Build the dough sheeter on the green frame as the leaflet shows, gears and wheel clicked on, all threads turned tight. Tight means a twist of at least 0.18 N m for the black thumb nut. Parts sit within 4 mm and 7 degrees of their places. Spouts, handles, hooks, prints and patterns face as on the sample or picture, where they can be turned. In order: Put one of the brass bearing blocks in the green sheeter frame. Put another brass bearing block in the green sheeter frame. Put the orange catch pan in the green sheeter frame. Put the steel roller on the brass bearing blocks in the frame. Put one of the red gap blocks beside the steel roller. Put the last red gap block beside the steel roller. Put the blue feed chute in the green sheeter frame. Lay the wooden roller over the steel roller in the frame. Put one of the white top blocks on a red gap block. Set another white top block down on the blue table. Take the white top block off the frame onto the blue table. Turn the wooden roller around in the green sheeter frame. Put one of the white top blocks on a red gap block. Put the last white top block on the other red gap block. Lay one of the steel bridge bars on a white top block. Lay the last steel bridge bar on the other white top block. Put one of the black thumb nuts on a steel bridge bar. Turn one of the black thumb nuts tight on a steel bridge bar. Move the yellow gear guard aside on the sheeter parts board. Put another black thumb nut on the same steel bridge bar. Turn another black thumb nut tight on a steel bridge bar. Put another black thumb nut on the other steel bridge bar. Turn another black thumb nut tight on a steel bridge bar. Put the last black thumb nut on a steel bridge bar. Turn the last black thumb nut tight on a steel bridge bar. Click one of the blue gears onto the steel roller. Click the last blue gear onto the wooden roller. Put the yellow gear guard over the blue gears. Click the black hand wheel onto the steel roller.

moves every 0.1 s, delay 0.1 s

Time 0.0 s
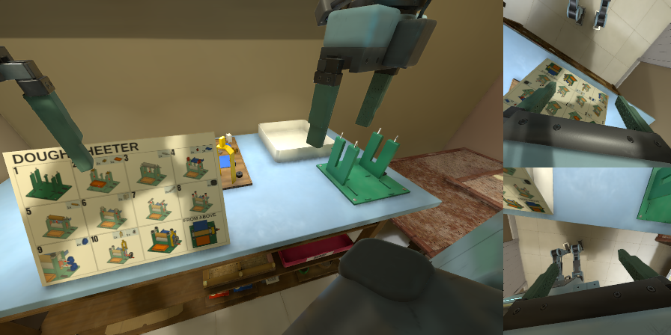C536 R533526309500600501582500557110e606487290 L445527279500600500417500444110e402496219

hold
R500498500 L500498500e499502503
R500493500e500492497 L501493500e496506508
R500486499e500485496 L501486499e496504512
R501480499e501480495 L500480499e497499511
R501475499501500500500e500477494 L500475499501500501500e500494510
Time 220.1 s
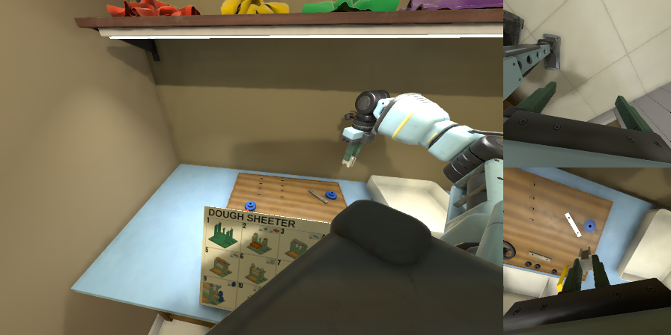C536 R598592391501600500594500534019e616549319 L437760180501600500417501444110e446629165

B479496447
B475496437
B473496431
B472495429
B472495429
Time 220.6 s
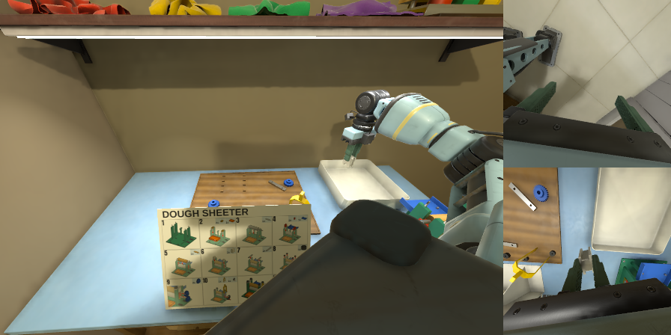C536 R598592391500600500594500534019e613549322 L436760181501600500417501444110e445629165

B474496432
B476497439
B480497448
B485497460
B490498474
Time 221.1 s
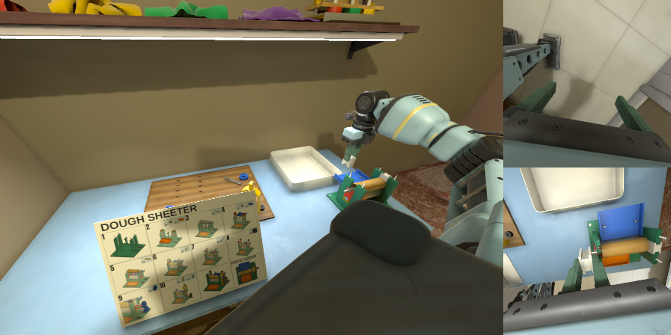C536 R598592391500600500594500534019e615549321 L436760181501600500417501444110e445630166

B495499488
hold
hold
hold
hold
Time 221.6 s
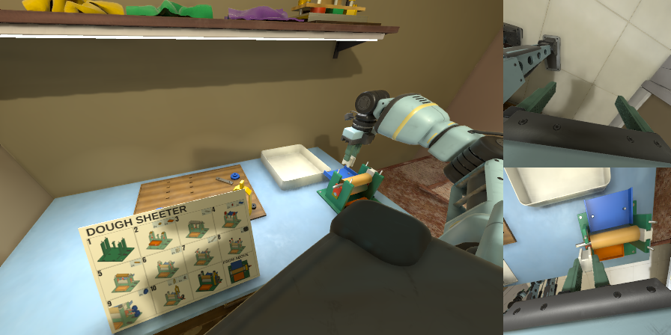C536 R598592391500600500594500534019e617549318 L437760181501600500417501444110e445629166

hold
hold
hold
R501507499
R502515497
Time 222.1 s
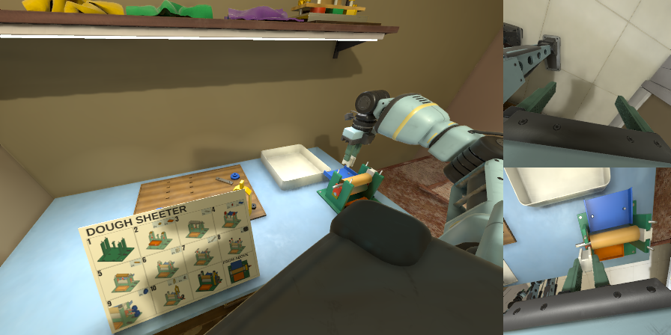C536 R598592391500600500594500534019e617549318 L436760181501600500417501444110e445629166

R503522496500501500500
R502524496
R501519497
R501512499
R500507500
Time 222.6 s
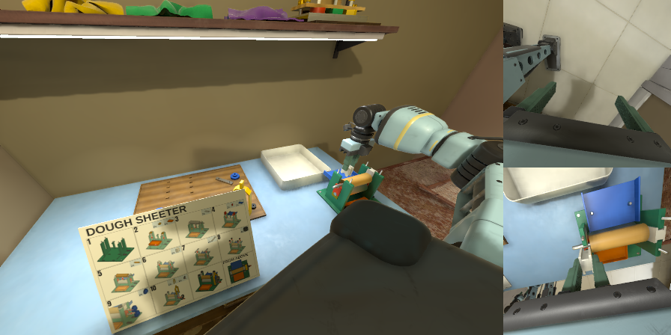C536 R599603390500600500595500533019e619550316 L436760181501600500417501444110e445629166

R500504500
R500502500
R500501500
hold
hold
hold
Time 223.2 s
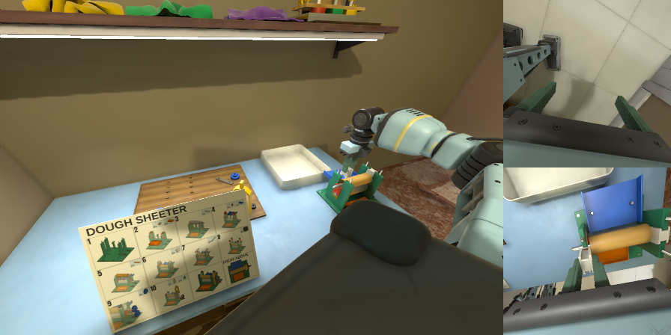C536 R599604390500600500594500533019e619550316 L436760181501600500417501444110e445629166

R499501500500500501500
R499504500501501501500
R500505499501501501500
R500505499
R500506500
R500506500
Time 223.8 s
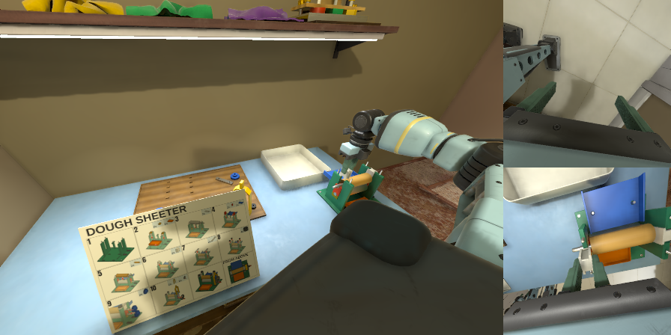C536 R599606390499600501595501532019e620550315 L436760181501600500417501444110e445629166

R500506500
R500506500
R499506500
R499505500
R500505500
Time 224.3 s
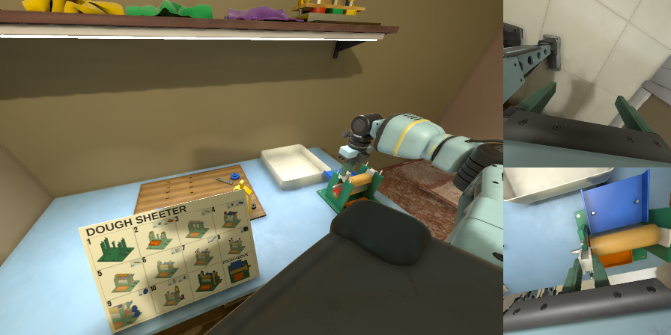C536 R599610390499600501595500532019e619550315 L436760181501600500417501444110e445629166

R500505500
R499505500
R499506500
R499506500
R500506500
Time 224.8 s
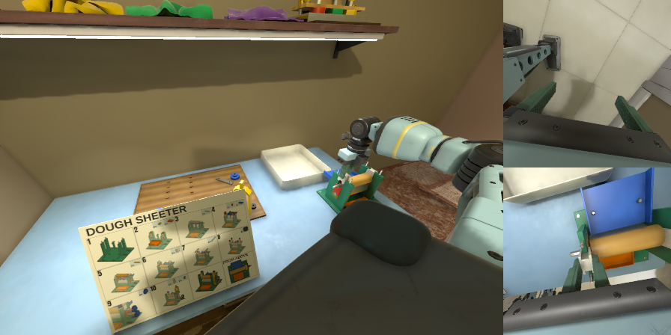C536 R598613390499600501595500532019e619551315 L436760181501600500417501444110e445629166

R500506500
R499505500
R499505500
R499506500
R499506500
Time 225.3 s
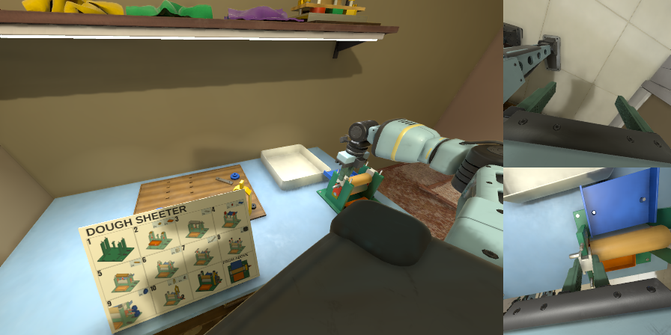C536 R598616390499600501595500532019e619551316 L436760181501600500417501444110e445629166

R499505500
R499505500
hold
R500502500
hold
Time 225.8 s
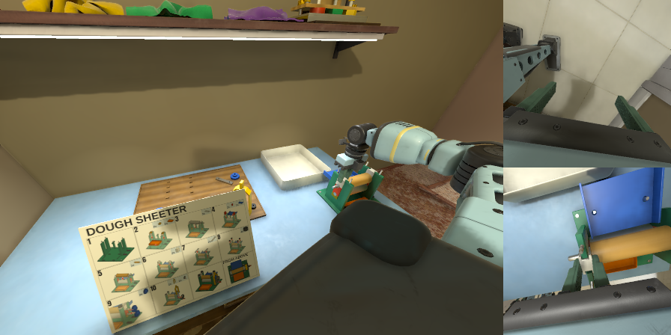C536 R599618390500600501595500532019e619551316 L436760181501600500417501444110e445629166

hold
R499495500
R499486500
R499474500
R498469500
R492477499
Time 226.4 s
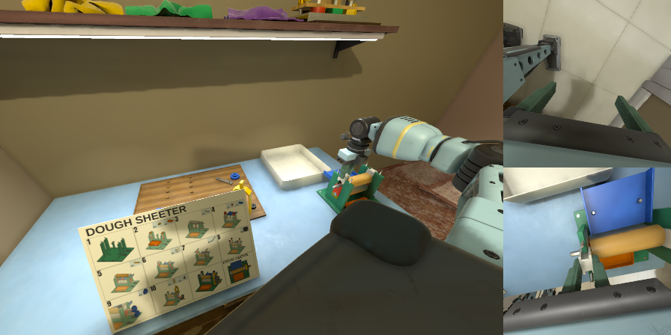C536 R598611390500600501595500532019e619551315 L436760181501600500417501444110e445629166

R484490497
R474506494
R466518492499500500500
R462526491
R461530491
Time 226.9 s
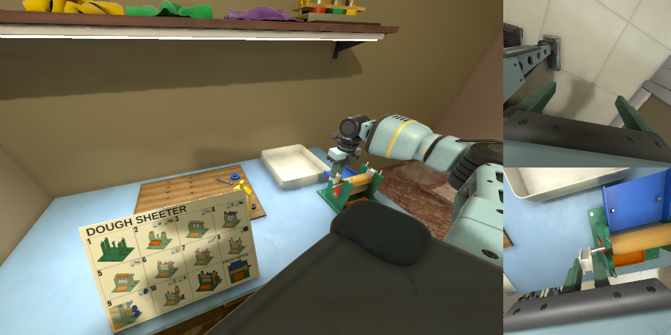C536 R585612387499600500595500532019e618551317 L436760181501600500417501444110e445629166

R462532492
R465535492
R469538492
R473540494e485507514
R481539496
